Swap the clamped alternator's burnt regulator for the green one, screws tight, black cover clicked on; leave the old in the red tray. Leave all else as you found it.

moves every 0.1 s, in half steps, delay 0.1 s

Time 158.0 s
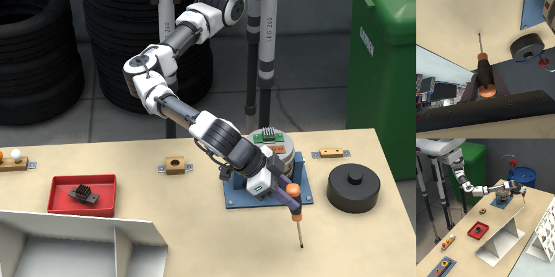C541 R549773509568573491512501599032e460748590

R500520502510500542500e540436480
R500520502510500542500
R500520502510500542500
R500520502508500540500
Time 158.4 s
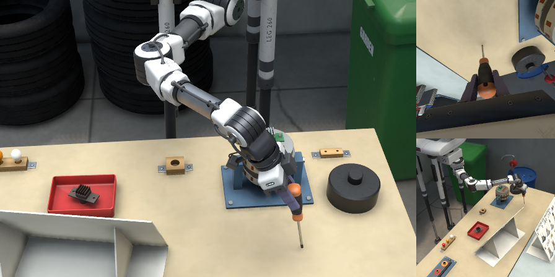C541 R548774509546588493512501599032e467735586

R502520502510498540500
R510520502510500542500
R522518499510500542500
R533520497510500542500e603472478
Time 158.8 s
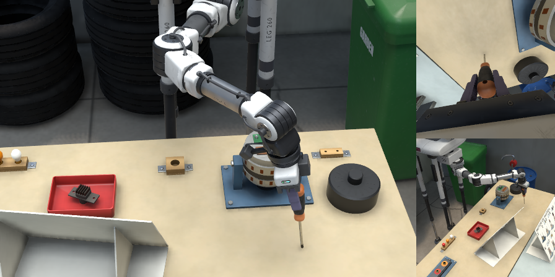C541 R549774509521598496512501599032e479727582

R539520496508500538500
R527520498506498525500
hold
R498520500503500505500
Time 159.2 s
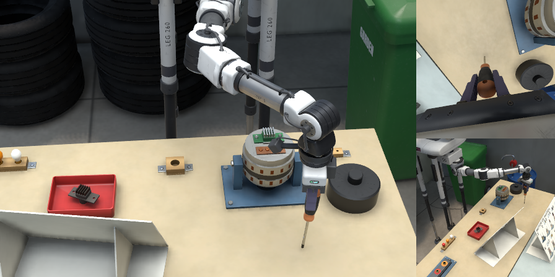C541 R556773508501600499511501599032e497722579

hold
hold
R496520501504500503490
hold
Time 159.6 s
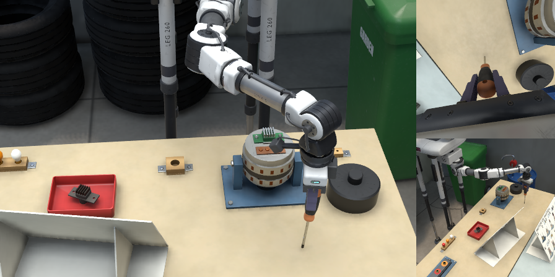C541 R556773508501600498512502599032e498722579

hold
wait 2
R496520499
hold
hold
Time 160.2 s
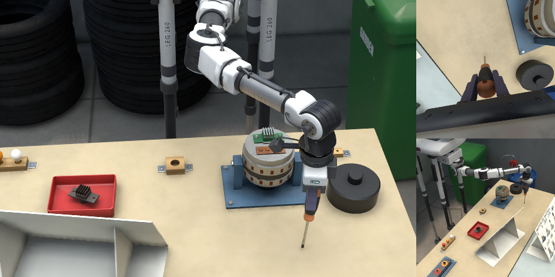C541 R556773508501600498512501599031e498722579

hold
R496512501
R496504501
R496494501
R495480503504496503500
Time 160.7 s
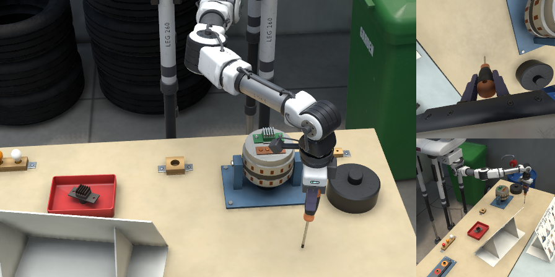C541 R556773508501600499512501599031e498722579

R496462515500480500500
R493450531498460500500
R488438553500432500500e452462521
R483428568500408500500e446456524
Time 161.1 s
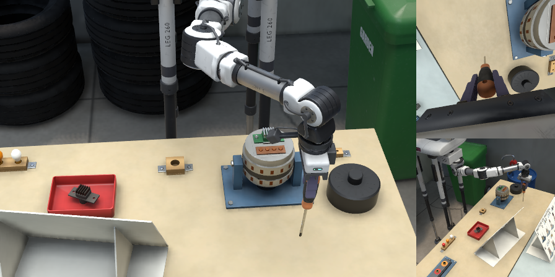C541 R554765512500600500491500600031e496719580

R482422578500396500500e441460527
R481420582500392500500e445466528
R481418584500392500500e449470528
R479420584500390500500e455474527
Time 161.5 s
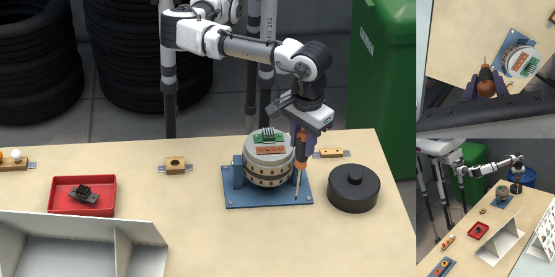C541 R551749529500600500426500567031e484710585

R479418582500390502500e461478526
R481422582500390502500e466482523
R481430584500392500500e467490519
R478444586502394500500e467500517
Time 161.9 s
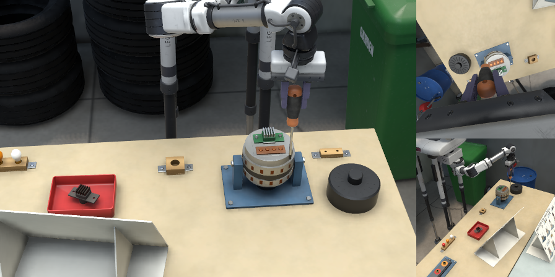C541 R547732546500600499400500494031e475706591

R479472582502404500500e466516511
R482500574500418502500e461514514
R488520551500448500500e465502519
R494526527502474500500e477500515
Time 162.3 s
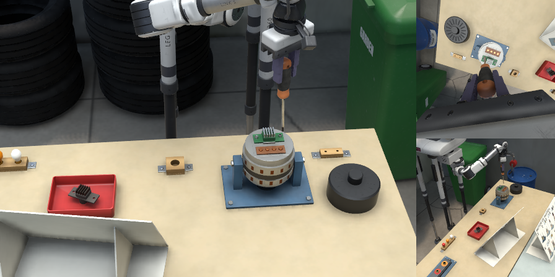C541 R543728562500600499424499435031e467707594

R499520508e491504505
hold
R500500500500500500500
hold
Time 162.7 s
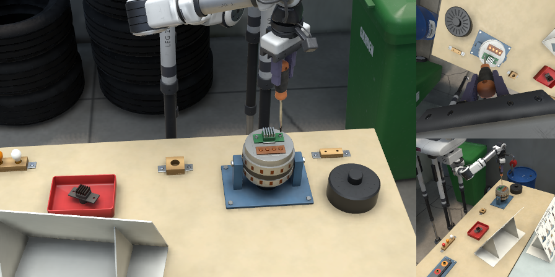C541 R542731564500600500428500431031e464707596

R500500500
hold
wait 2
R500506500
R500514500
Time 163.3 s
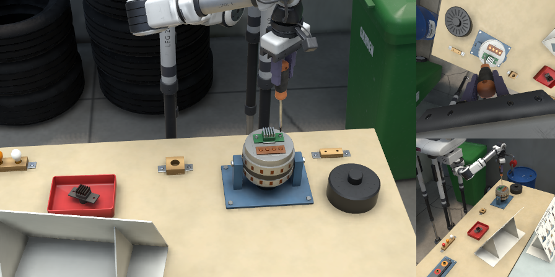C541 R542731564500600500428500431031e464707596

R500516500
R500514500
R500510500
R500506500500504500500
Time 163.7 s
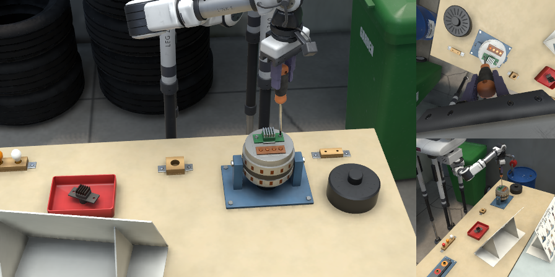C541 R542734564500600500428500430031e464709595

R500506500500526500500e494488509
R502506502500556500500
R503508505500586500500e495466521
R505508505500606500500e498454528
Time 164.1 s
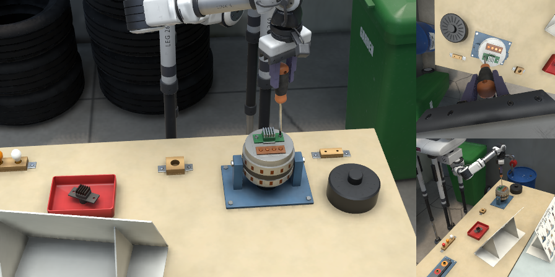C541 R542734564500600500412500452031e463707597

R506508503502618500500e499470518
R506508501502620500500e502482511
R508508501502620500500e504496501
R508508499502620500500e505504495
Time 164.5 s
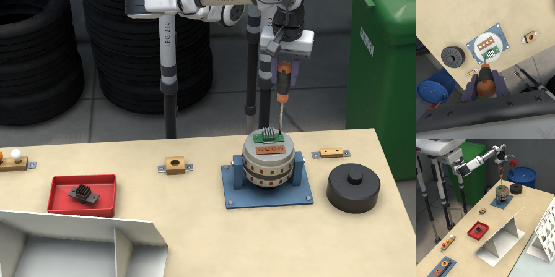C541 R543734565500600500406500533031e463700601

R508508499502620498500e505502495
R507508497502620498500e503504494
R507508497502620498500e504512490
R505508495502620498500e503504496
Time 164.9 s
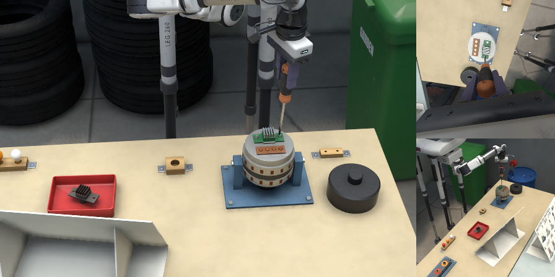C541 R545734565500600499463501593031e464699600

R505508493502620498500e503504496
R503508492502620498500e501510492
R503508492500620498500e500504498
R501508492500620498500e498504498
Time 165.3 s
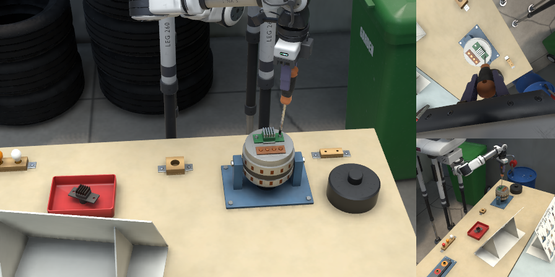C541 R545734563499600500547501589031e465700599

R499508494500620498500e496500501
R499508494500620498500e494504501
R497508493500620498500e494512497
R497508495500620498500e493504503
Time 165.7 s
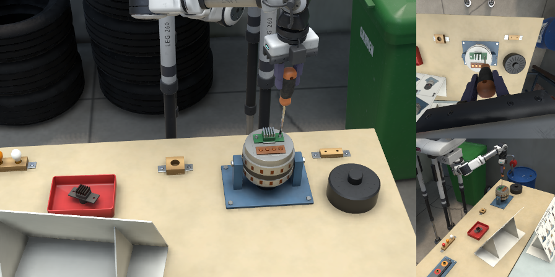C541 R545734562499600500597501522031e466699600

R495508495500620498500e491506503
R494508497498620498500e489504504
R494508499498620498500e489502504
R494508501498622498500e490508500
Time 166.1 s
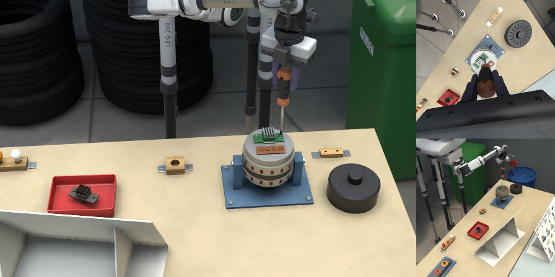C541 R544734562499600500581501441031e465700600

R496508501500622498500e491498509
R496508501500612500500
R500508502500572500500
R500508500
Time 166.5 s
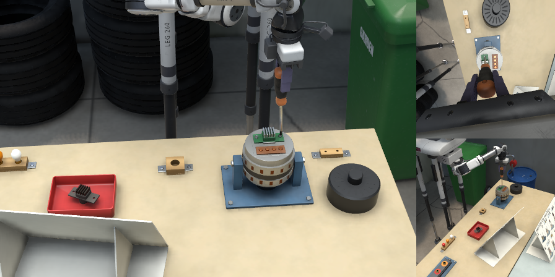C541 R542734562500600501513501401031e464698602

R500508498500506500500
hold
hold
R500496500
R502486500498492500500
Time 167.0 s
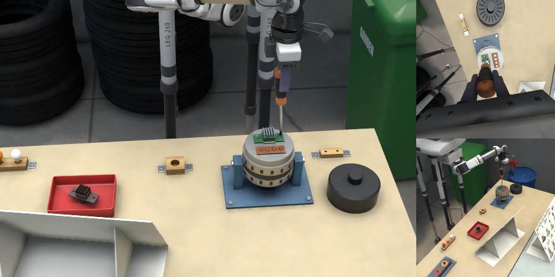C541 R542734562500600501507501400031e464696603

R502484498498450500500
R502492498500406500500e504536472
R505500497500384500500e505546466
R505502495500380502500
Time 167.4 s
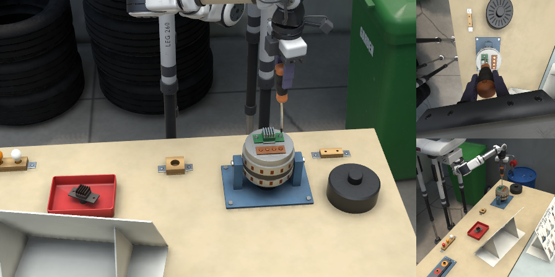C541 R543732562500600500540500409031e464700600

R505500497500380502500e511540471
R506500499500378500500e508516487
R506500503500378500500e505502497
R506498503498378500500e505500497
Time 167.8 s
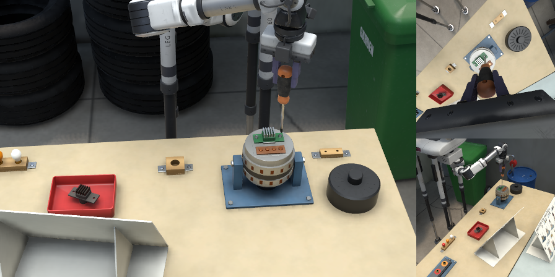C541 R544732562500600500596500472031e466707595

R505500505498378502500e502496500
R505500505500380502500e503504496
R503500505500380502500e502498500
R503500505500378500500e500500500
